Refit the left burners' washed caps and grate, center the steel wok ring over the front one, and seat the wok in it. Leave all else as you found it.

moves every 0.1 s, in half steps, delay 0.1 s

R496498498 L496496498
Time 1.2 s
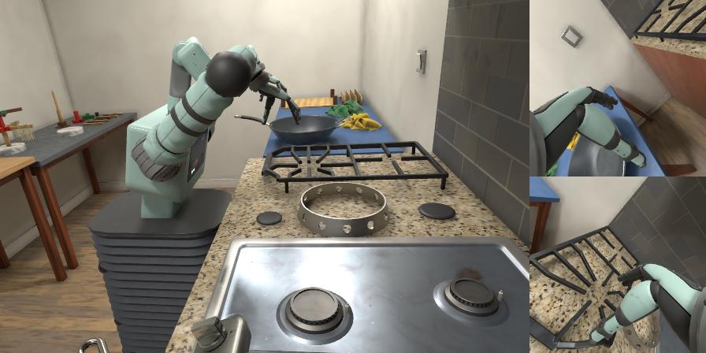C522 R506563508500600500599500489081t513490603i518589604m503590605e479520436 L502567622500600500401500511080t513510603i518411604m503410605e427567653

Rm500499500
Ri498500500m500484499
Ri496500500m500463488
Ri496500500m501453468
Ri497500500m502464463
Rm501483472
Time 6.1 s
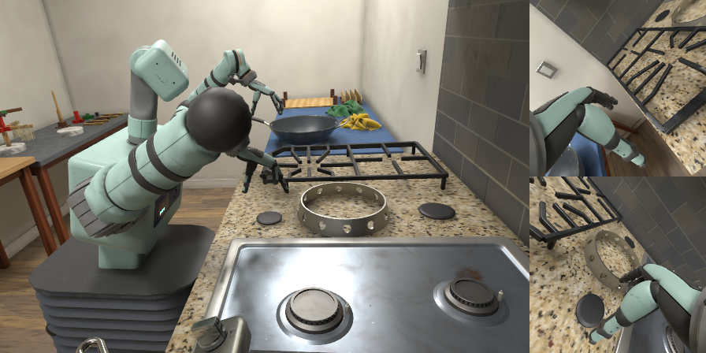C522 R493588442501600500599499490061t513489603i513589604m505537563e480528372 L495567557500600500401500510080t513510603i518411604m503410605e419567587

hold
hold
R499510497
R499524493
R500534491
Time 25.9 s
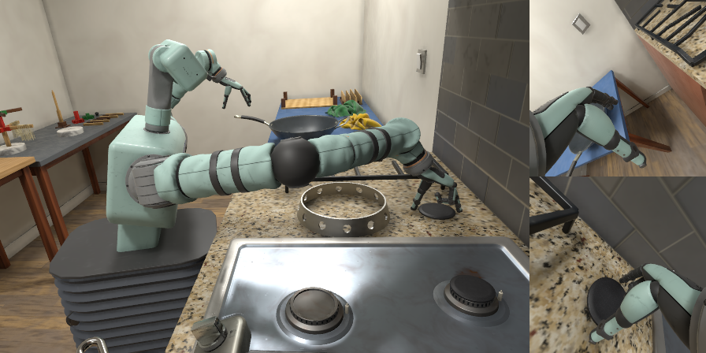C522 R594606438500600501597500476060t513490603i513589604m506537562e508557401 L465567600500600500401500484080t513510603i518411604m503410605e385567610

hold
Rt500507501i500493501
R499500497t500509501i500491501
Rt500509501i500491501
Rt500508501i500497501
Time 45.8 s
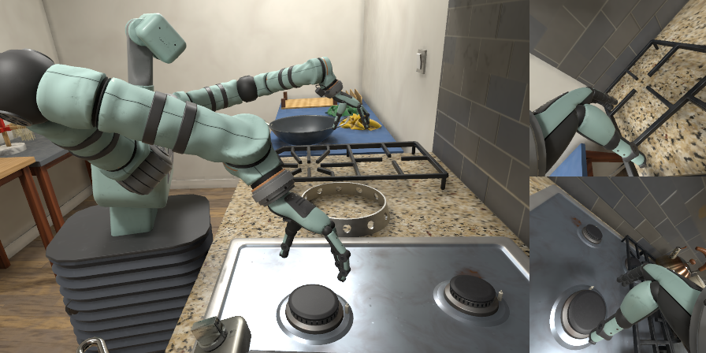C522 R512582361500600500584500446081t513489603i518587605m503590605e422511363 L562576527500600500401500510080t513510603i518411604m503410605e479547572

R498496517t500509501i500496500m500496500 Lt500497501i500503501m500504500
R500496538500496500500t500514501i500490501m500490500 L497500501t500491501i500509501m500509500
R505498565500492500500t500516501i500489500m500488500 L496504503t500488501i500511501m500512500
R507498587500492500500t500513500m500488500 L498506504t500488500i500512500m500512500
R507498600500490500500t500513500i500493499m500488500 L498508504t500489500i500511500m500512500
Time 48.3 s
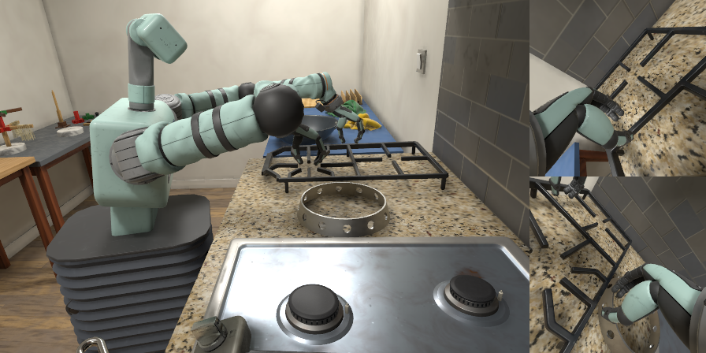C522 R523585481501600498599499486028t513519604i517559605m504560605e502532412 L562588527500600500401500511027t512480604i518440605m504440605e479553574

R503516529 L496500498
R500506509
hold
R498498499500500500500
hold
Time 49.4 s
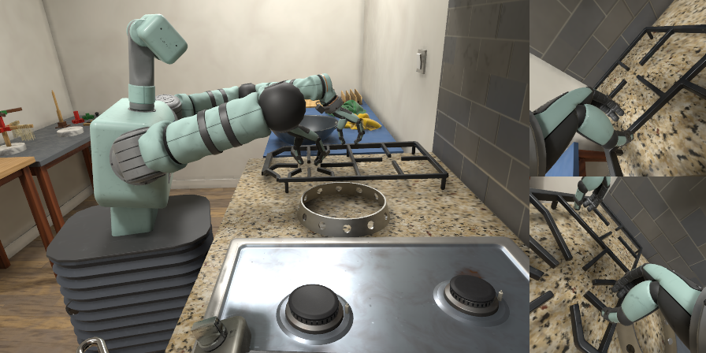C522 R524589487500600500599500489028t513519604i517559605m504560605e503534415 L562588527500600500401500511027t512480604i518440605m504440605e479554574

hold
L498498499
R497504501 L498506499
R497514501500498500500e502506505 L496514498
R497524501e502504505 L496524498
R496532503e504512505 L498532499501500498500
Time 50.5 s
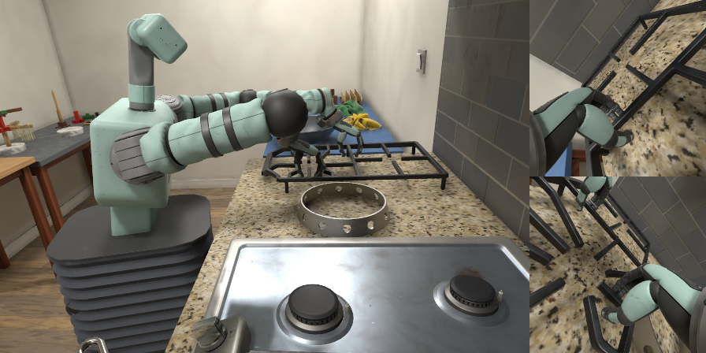C522 R524600487500600500599500490028t513519604i517559605m504560605e505537417 L562600527500600500401500510027t512480604i518440605m504440605e478560574

Re499494502 L497500501
hold
R498498499
hold
Rt500504500i500496500m500495500 Lt500495500i500505500m500505500
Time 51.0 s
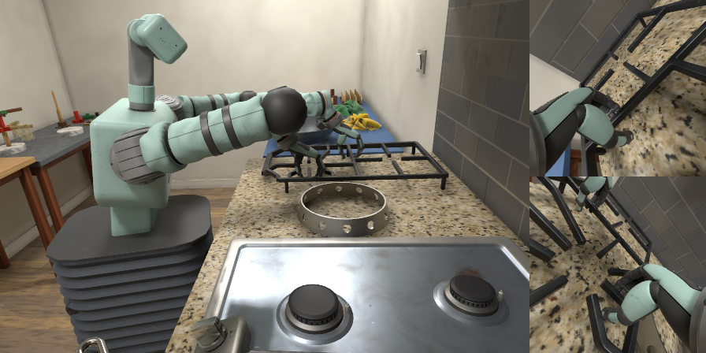C522 R524601487500600500599500490028t513519604i517559605m504560605e504536418 L562601527500600500401500510027t512480604i518440605m504440605e478560574

L496496498
Rt500504500i500496500m500495500 Li500505500m500506500
Rt500503500i500496500m500495500 Lt500496500i500505500m500506500
Rt499503500i500496500m500495500 Li500505500m500506500
Rt499503500i500496500m500495500 Lt500497500i500505500m500506500
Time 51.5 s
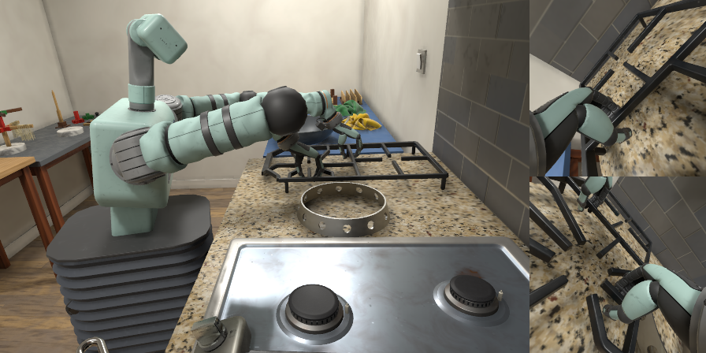C522 R524601487500600500599500490016t513524604i517553605m504552605e504536418 L562601527500600500401500510013t512474604i518448605m504449606e478560574

Rt500503500i500496500m500495500 Lt500497500i500505500m500506500
Rt500504500i500496500m500495500 Lt500496500i500505500m500506500
Ri500496500m500495500 Li500506500m500506500
Rt500504500i500496500m500495500 Lt500496501i500506500
Rt500504500i500495500m500496500 Lt500496500i500503499
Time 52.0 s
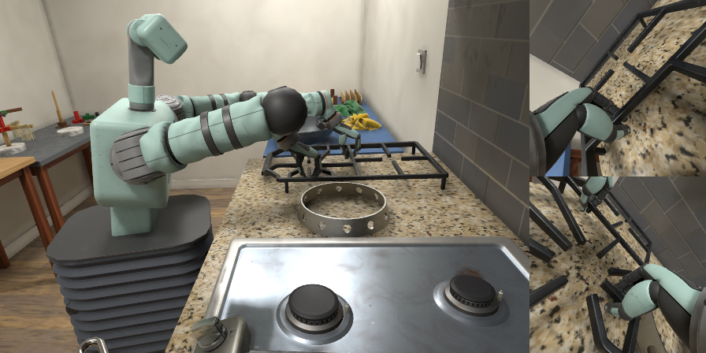C522 R524601487500600500599500490005t513529604i517548605m504545605e504536418 L562601527500600500401500510002t513470605i518453606m504457606e478560574

Rt500504500i500495500m500497500 Lt500495500i500501499
Rt500504500i500495500 Li500505498m500501499
Rt500501500i500499500 Lt502486494i499515494m500505497
Rt501512496i499491496m500496498 Lt503474487i497524490m501509495
Rt503524488i498481490m500492495 Lt505467480i496529485m501511494
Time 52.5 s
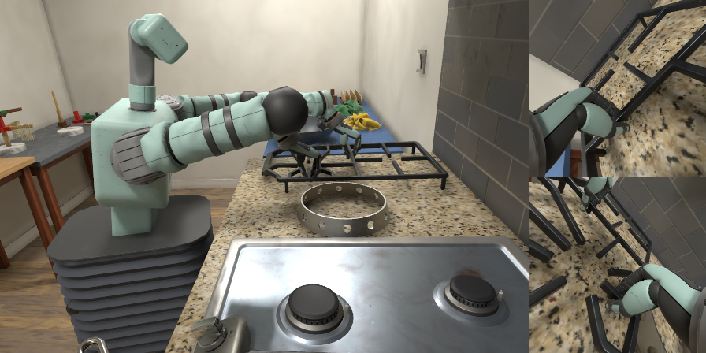C522 R524601487500600500599500490000t513531605i517545606m504541605e504536418 L562601527500600500401500510000t513467604i519455606m504461604e479560574

Rt505534480i498476485m501489493
Ri498478486m501492495 Li496524486
Rt504531482i498480488 Li497523487
Li497524487
hold
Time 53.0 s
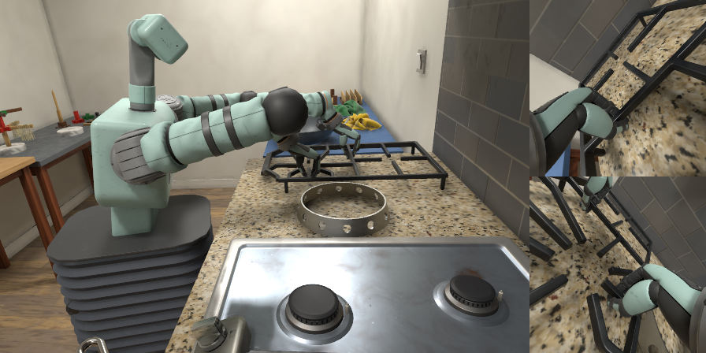C522 R524602487500600500599500490000t513535603i517542604m504537602e504536418 L562602527500600500401500510000t513464603i518456606m504464602e478560574

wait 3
L496488500
Lt503470482
hold
hold
R496488498 L494484499
R496482498 L494480499
R493472501 L490470497m501507495
R484464501 L483460498
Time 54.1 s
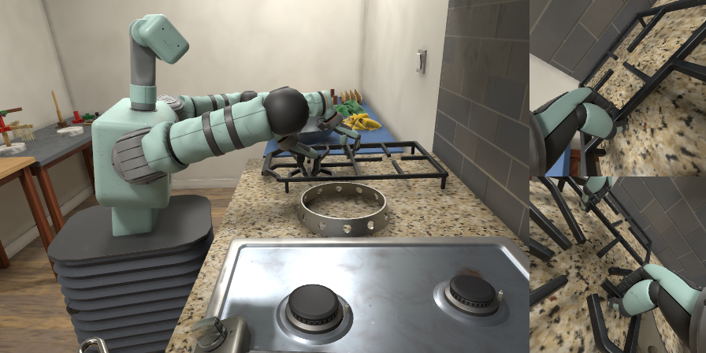C522 R524601487500600500599500489000t513535603i517542604m504537602e504535417 L562601527500600500401500510000t513465603i518456606m504464603e478560575

R472460501 L471450499t505469482i497525486m501506496
R461450502 L460444499
R453448503 L453430500
R451452504 L450432501
R453456505 L452442502
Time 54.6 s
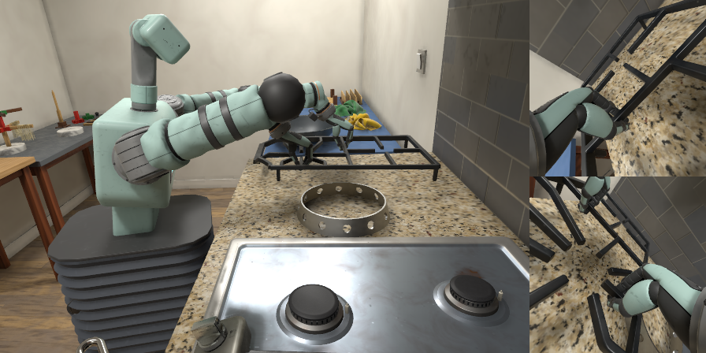C522 R516591488500600500599500489000t513535603i517542604m504537603e501527419 L554590528501600500401501510000t513465604i518457606m503463603e474553581

R455458504 L454452501
R462466503 L464458500
R472474501 L474464498
R485482499 L484472496
hold
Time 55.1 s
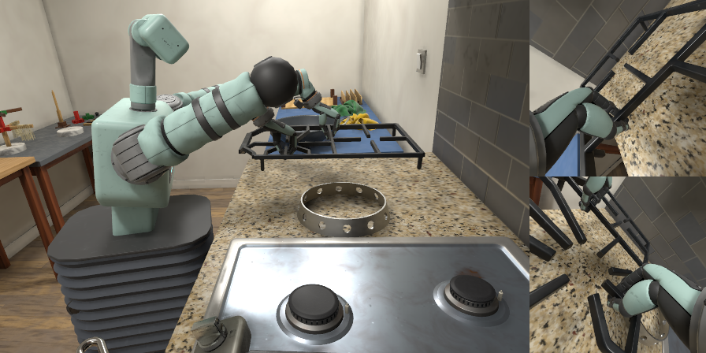C522 R507584489500600500599500489000t513535603i517542604m504537603e499522420 L545583529501600500401500510000t513465604i518457606m503463603e470549586

hold
hold
B500499499
B500492494
B499479483
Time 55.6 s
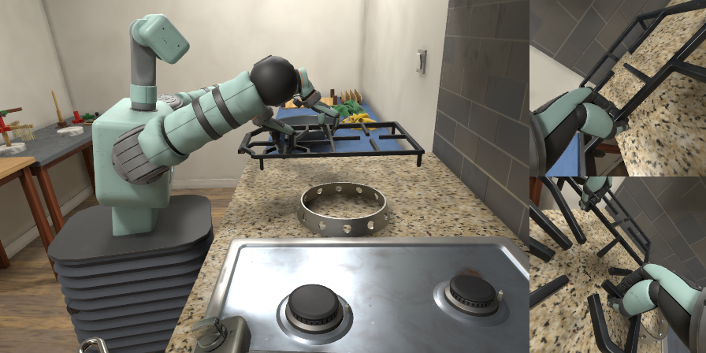C522 R507583489500600499599500489000t513535603i517542604m504537603e499522418 L545583528500600500401500511000t513465604i518457606m503463603e471549584

B499465471
B498454461
B497446455
B497443453
B497445455
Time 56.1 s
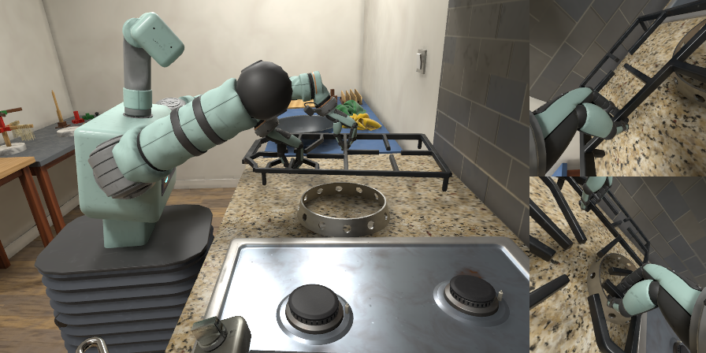C522 R510584449500600500597500476000t513535603i517542604m504537603e491522378 L553583484500600500403500524000t513465604i518457606m503463603e489549546

B498451459
B498460467
B499473477
B500487489
hold
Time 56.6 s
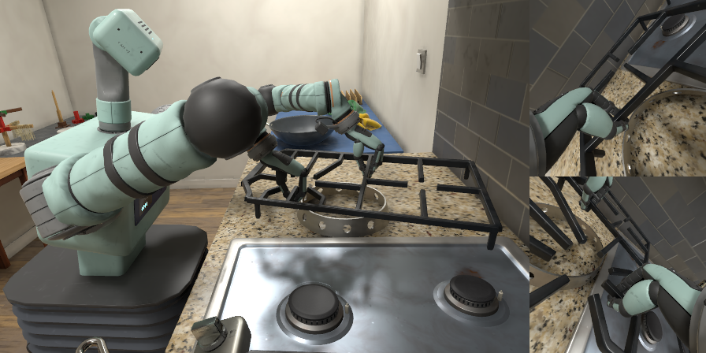C522 R507584413500600501593500464000t513535603i517542604m504537603e482522351 L554583442500600501407500536000t513465604i518457606m503463603e497549518

hold
hold
hold
hold
hold
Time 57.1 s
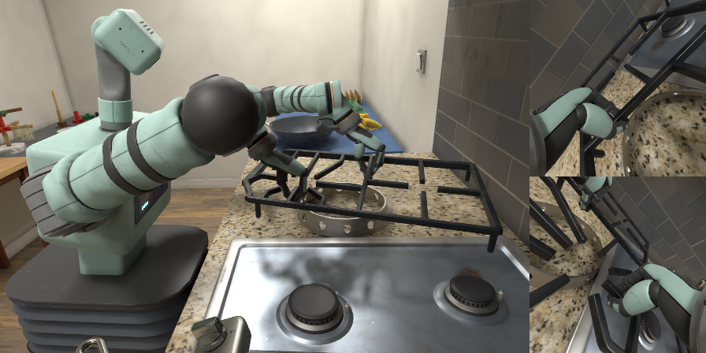C522 R508583416500600500593500464000t513535603i517542604m504537603e482522351 L555583444500600500407500536000t513465604i518457606m503463603e497549518

hold
hold
R496490491500498500500 L493484492
R494490472500496500500 L491484473500498500500
R494492445500494500500 L490482450501494498500
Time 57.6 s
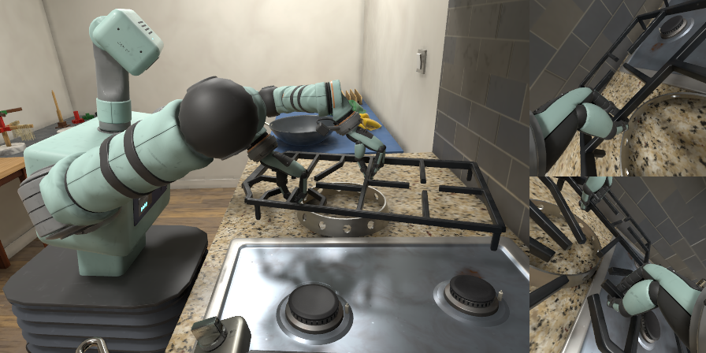C522 R508583413500600500594500465000t513535603i517542604m504537603e481522347 L555583443500600500407500536000t513465604i518457606m503463603e498549516

R497492422500492500500 L487482433501492498500
R498490411500490500500 L485482425501492498500
R497490411500490500500 L484482422500490500500
R497490411500490500500 L486482423500490500500
R498490411500490500500 L485482425501490498500
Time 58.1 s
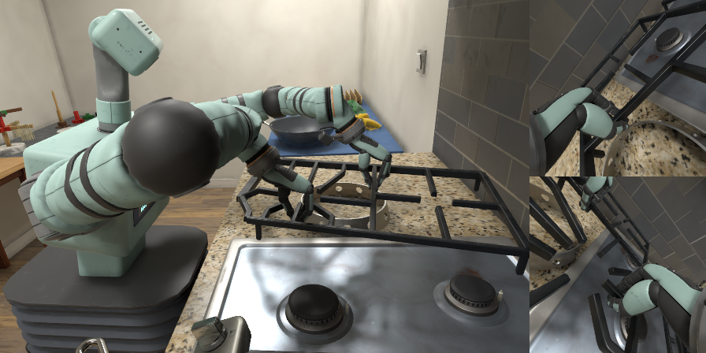C522 R508584391500600500596500473000t513535603i517542604m504537603e468525323 L553583424500600500404500528000t513465604i518457606m503463603e503546498

R499490414498490499500t506530482i498479488m500494497 L484482426501490498500
R499490414498490499500 L485482425498490499500
R500490412500490500500 L485484425498492499500
R499490414500490500500 L485484425499492497500
R499496423498492499500 L486488432499492497500
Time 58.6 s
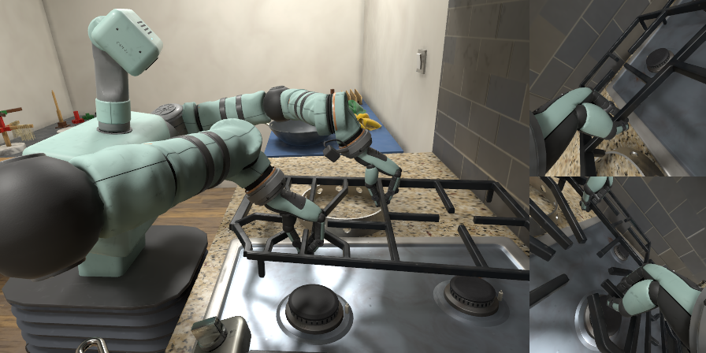C522 R510584366499600501598501482000t513535603i518542604m505537603e445530305 L551583403500600501402499519000t513465604i518457606m503463603e503545477

R499502432498492499500 L486496441500492500500
R499514450498494499500 L486508457500494500500
R500524466498496499500 L489518469499496497500
R500526478498496499500m500493495 L493522478499496497500
R499522484 L492518485
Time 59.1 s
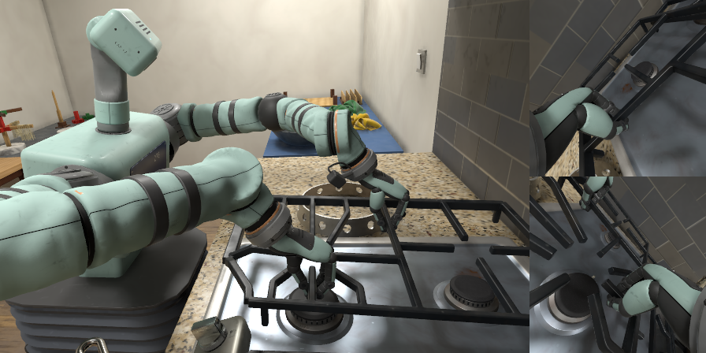C522 R510590350500600500599500487000t514535603i518542604m505537603e434534300 L549589389500600501401500512000t513465604i518457606m503463603e500548463

R497514489500498500500 L491506491
R496502495m500494497 L491496495
R496494503 L493488501
hold
Rt505530482m500492495
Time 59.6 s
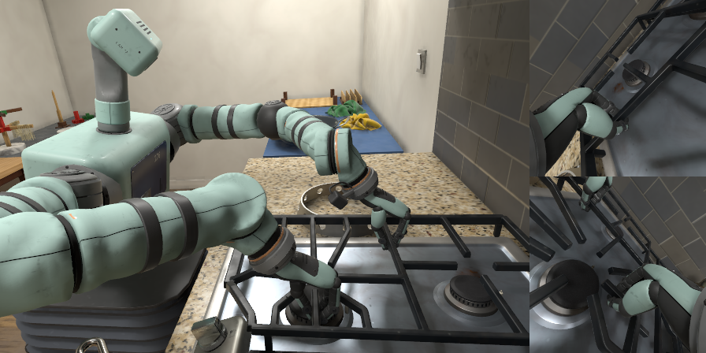C522 R510595347500600500599500488000t514535603i518542604m505537603e432535300 L549594386500600501401500512000t513465604i518457606m503463603e500550461

hold
L494484503
R495492504m500494497 L493488501
R495498502 L492492498
R494504499 L493498496
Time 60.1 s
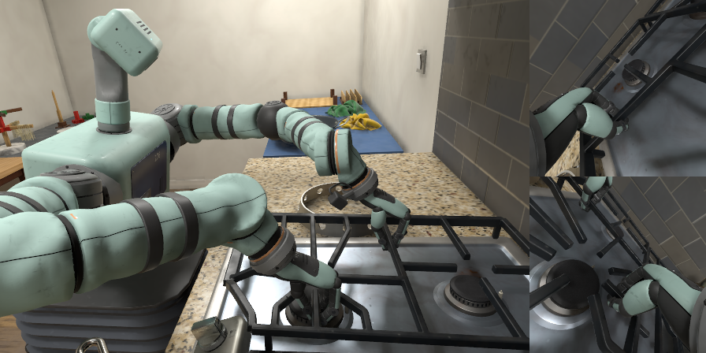C522 R510595346500600500599500488000t513535603i518542604m504537603e432535299 L549595386500600501401500512000t513465604i518457606m503463603e500551460

R494508499m500492495 L493504496
R495508502 L492504498
R497506505 L495500502
R496502507m501494496 L495496504
R496498507m501495497 L494492503
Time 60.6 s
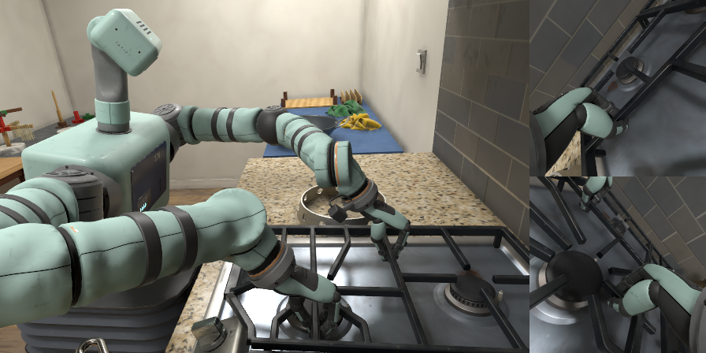C522 R510600345500600500599500489000t513535603i518542604m503537603e432536299 L549600385500600501401500512000t513465604i518457606m503463603e499553459

R495496506 L494488503
R495492504 L494486503
hold
hold
R497496505t503516493i499489495m501498499 L494498503t502483492i498513494m501503498
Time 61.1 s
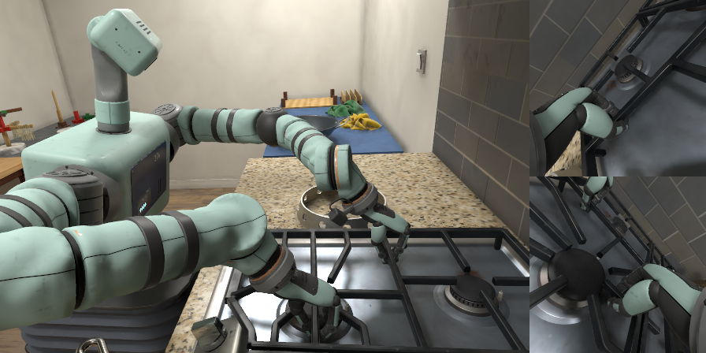C522 R510601345500600501599500489000t513535603i518542604m503537603e433537299 L549600385500600501401500512000t513465604i518457606m503463603e499554459

Rt500499500i500499500m500499500 Lt500499500i500501500m500501500
Ri500501500m500501500 Lt500501500i499499500m500499500
Rt499499500i498501500m499502500 Lt499502500i496499500m499498500
Rt500499500i499502500m500503500 Lt499502499i498499499m500498499
Rt500498500i499503500m499503500 Lt500502500m500497500
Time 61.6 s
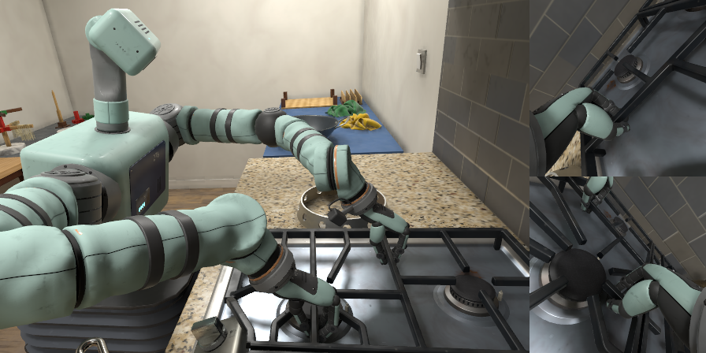C522 R510601346500600500599500489000t513532604i519544605m503538603e433537299 L548601385500600501401500512000t513468604i518454606m503461603e499554459

Rt500490500i500510500m499512501 Lt500509500i500491499m499487501
Rt500484500i499514500m500516501 Lt500514501i499486499m499481501
Rt500488501 Lm500484501
Rt500494500i499508500m501511501 Lt499506500i500493500m501490501
Rt500499501m501507501 Lm501496501
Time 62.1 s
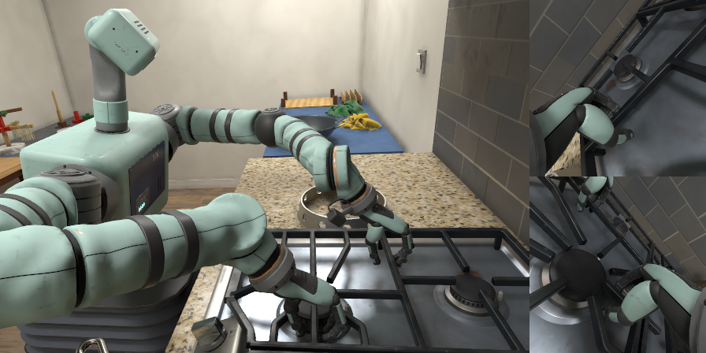C522 R510601346500600500599500489025t513519604i518558605m503555604e434537299 L548601385500600501401500512026t513481604i518440605m503442604e499554459

hold
Lt500501500
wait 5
R498494504 L498498504
hold
hold
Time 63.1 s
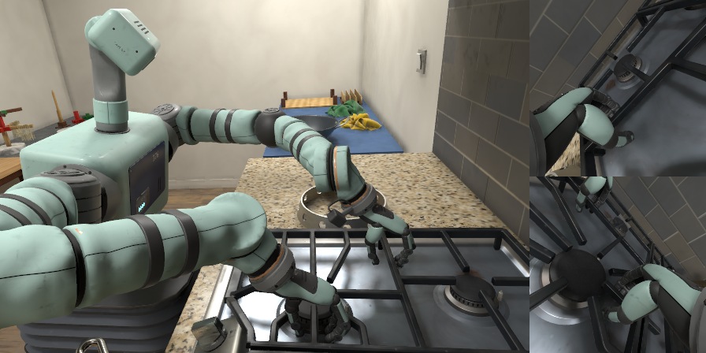C522 R510601346500600500599500489028t513519605i517560605m504560605e434537299 L548601385500600501401500512028t513481604i518440605m503441605e499555459

L498496504
hold
R498494504
R498486504 L496486503
R498476504t500499499i500501500m500501500 L495474504t500501500m500498500
R500456509500504500500 L494456511500504500500
R506440519500510500500t500499500 L493440521500510500500
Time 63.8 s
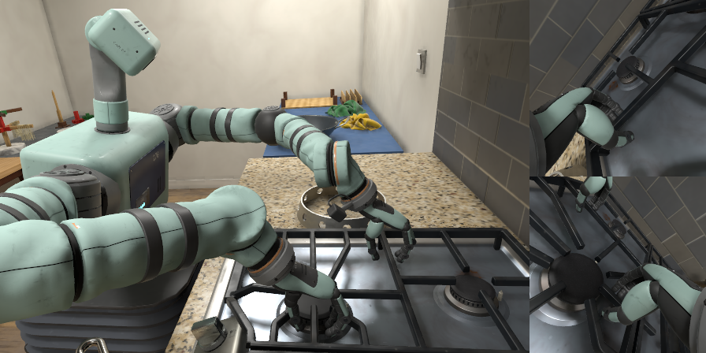C522 R510596347500600500599500487029t513518604i517560605m504560605e433536300 L548596386500600501401500513029t512482604i518440605m503440605e500552460

R517436536500520500500 L490434542498518499500
R528440555498528499500 L483440563499526502500
R536456575498530499500e598478546 L481460585499532502500
R543476587500532500500e611478564 L479478597499534502500e512500621
R546488594500534500500 L475490604501534503500e502506623
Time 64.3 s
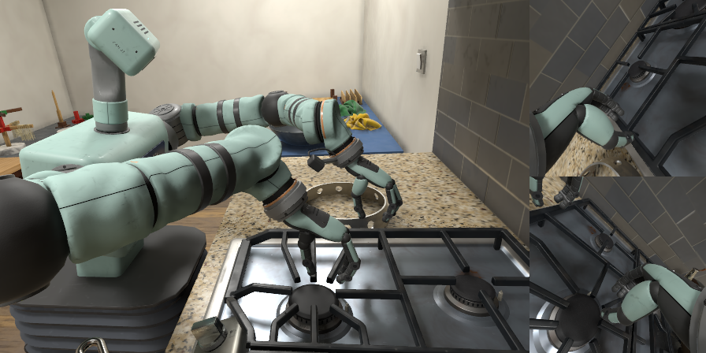C522 R519583363500600500593501463030t513518605i517561605m504560605e454530310 L544584404501600500407501538030t512482604i518440605m503439605e504547486

R546494594500534500500 L472494607502536501500
R546496594498534499500 L472496607502536501500
R545496595499534497500 L472498607501534503500
R547496596501534498500 L472498607501534503500
R548496595500534500500 L472498607501534503500
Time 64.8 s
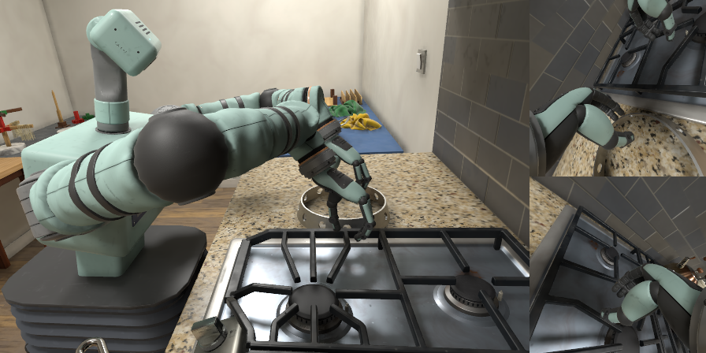C522 R533583389499600500575501434030t513518605i517561605m504560605e480527339 L537583433501600500425501566030t512482604i518440605m503439605e497551519

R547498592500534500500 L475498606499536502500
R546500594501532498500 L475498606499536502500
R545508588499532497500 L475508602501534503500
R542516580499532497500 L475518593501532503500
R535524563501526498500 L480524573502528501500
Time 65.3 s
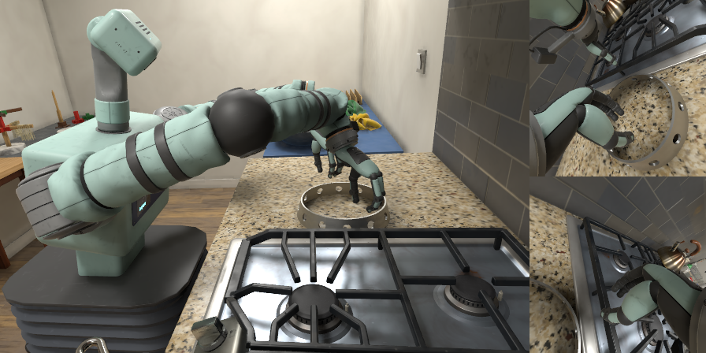C522 R546585414499600499550500413030t513518605i517561605m504560605e489531376 L530586461500600500450500586030t512482604i518440605m503439605e480555542

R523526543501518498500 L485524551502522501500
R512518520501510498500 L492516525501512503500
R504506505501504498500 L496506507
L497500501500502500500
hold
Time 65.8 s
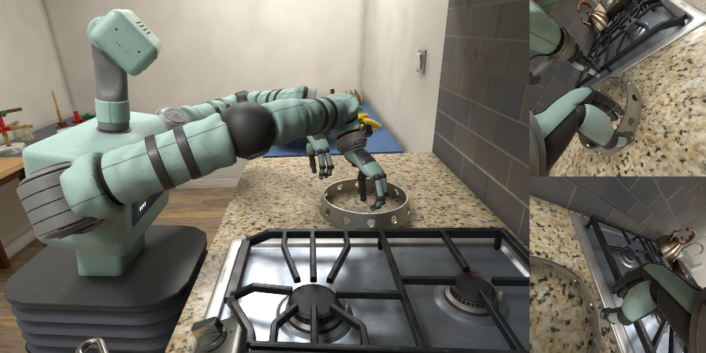C522 R550589421499600500541500409030t513518605i517561605m504560605e489537388 L528590469500600500460500592030t512482604i518440605m503439605e475556547

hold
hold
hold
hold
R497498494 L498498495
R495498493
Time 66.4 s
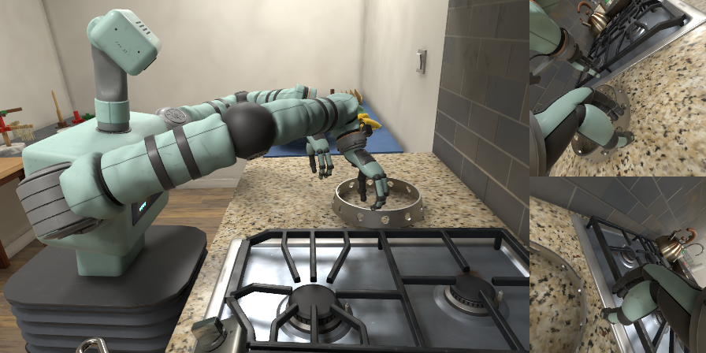C522 R550589421500600500541500409030t513518605i517561605m504560605e489537388 L528590469500600500460500592030t512482604i518440605m503439605e475556547

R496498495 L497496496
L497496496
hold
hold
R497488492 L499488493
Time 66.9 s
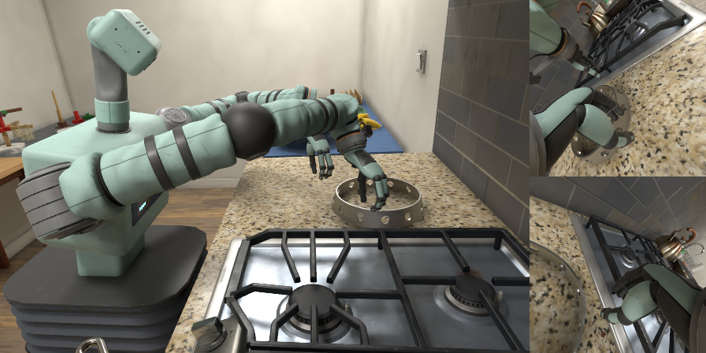C522 R549590421500600500541500409030t513518605i517561605m504560605e489536387 L528590468500600500460500592030t512482604i518440605m503439605e476556547

R500476482 L504476484
R508462463500502500500 L508462466500502500500
R514454442500504500500e500486466 L517454446500504500500
R518462422500506500500 L525460425501504498500
R521478407500506500500 L531476410501504498500
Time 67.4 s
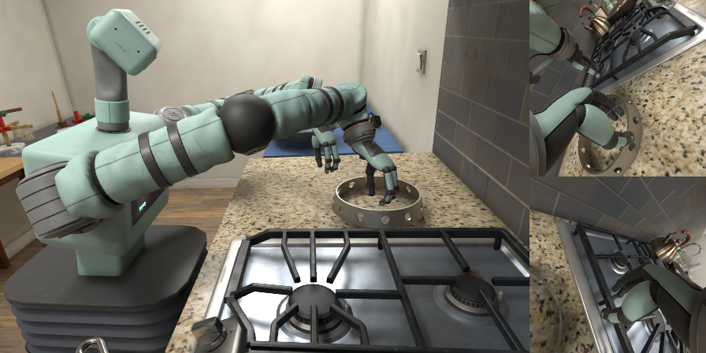C522 R553581409500600500539500408030t513518605i517561605m504560605e489532379 L533582457500600500462500592030t512482604i518440605m503439605e485554537

R525488400500504500500 L534486403500506500500
R526494397500504500500 L536494399500506500500
R525496400500506500500 L533496402499504497500
R521496407 L531498410499504497500
R515496427501502498500 L523498429
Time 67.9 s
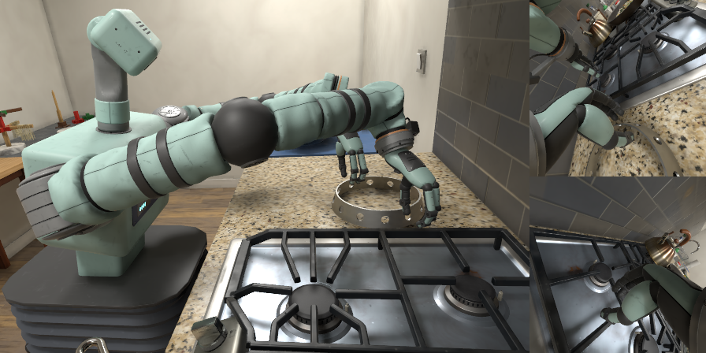C522 R561580381499600500535501406030t513518605i517561605m504560605e489531363 L543580431499600501467499594030t512482604i518440605m503439605e500555513

R509498453499502497500 L515498454
R503498477498502499500 L505496478
hold
R497496501
L499498502
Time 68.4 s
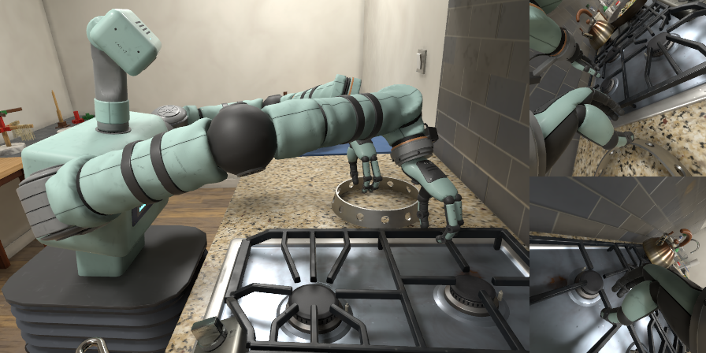C522 R563580375500600500533500406030t513518605i517561605m504560605e488532360 L545580424500600500467500594030t512482604i518440605m503439605e502555507

L498498499500502500500
hold
hold
R495496502
hold
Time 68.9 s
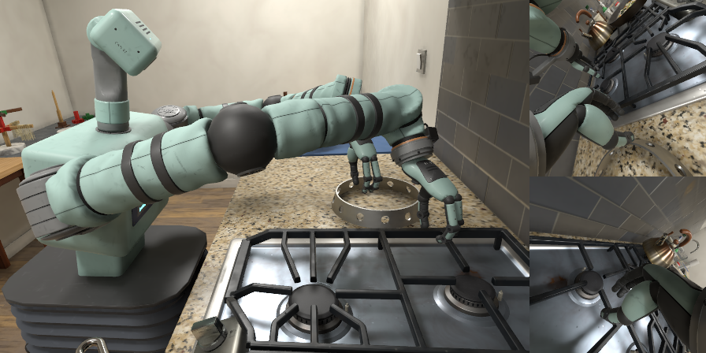C522 R563580375500600500533500406030t513518605i517561605m504560605e488532360 L545580424500600500468500595030t512482604i518440605m503439605e502555506

R497498501
hold
hold
B500501500
B501510503
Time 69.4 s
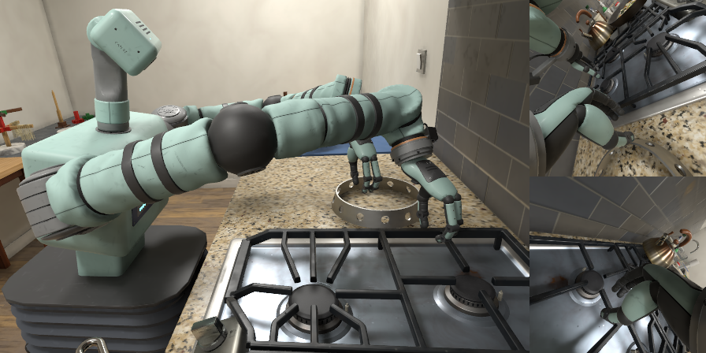C522 R563580375500600500533500406030t513518605i517561605m504560605e488532361 L545580424500600500468500595030t512482604i518440605m503439605e502555506

R496496500 B502524508
B503538512
B504549515
B504554517
B503553517
